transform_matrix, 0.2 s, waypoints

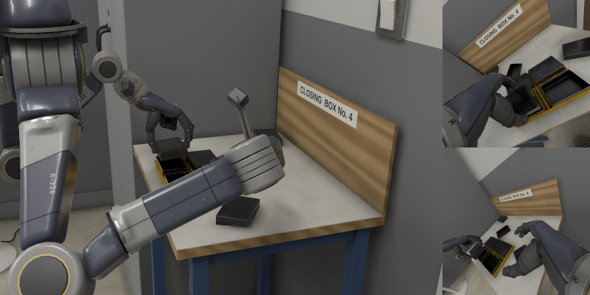R 403 -221 162, -8 89 -45, 100 9 0, 82, tips 15 -2 124, 24 95 126, 6 95 125, -10 40 66, -21 39 60. L 400 92 79, 8 -9 -99, -97 20 -10, 61, tips 16 -8 125, 24 -85 126, 7 -85 126, -10 -43 56, -22 -42 51. Base. Camera -38 -952 514, 45 81 -37, 88 -48 1
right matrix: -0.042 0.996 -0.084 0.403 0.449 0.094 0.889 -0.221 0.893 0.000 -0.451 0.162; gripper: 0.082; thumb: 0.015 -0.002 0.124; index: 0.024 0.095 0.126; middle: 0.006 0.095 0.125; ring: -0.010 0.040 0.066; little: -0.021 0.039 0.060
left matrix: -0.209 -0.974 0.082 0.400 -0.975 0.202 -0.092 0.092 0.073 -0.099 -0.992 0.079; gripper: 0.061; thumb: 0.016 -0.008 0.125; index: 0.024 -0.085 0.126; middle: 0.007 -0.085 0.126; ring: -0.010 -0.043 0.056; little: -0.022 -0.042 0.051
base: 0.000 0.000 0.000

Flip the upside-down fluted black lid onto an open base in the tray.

right matrix: -0.042 0.996 -0.084 0.403 0.448 0.094 0.889 -0.221 0.893 0.000 -0.450 0.162
left matrix: -0.202 -0.975 0.093 0.398 -0.977 0.194 -0.086 0.093 0.066 -0.108 -0.992 0.065; gripper: 0.046; thumb: 0.016 -0.023 0.124; index: 0.023 -0.078 0.126; middle: 0.007 -0.076 0.124; ring: -0.010 -0.043 0.055
